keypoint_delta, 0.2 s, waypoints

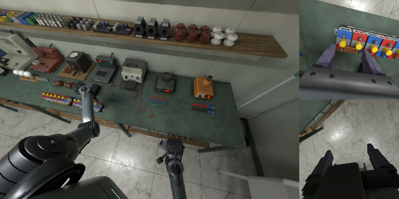R 116 727 46, 0 100 0, 80 0 -60, 94. L -507 784 443, 0 100 0, -98 0 19, 70. Base. Camera 1794, 0 86 51, 100 0 0

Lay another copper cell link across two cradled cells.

R500500500 L532482495495500513504500484 B500500500
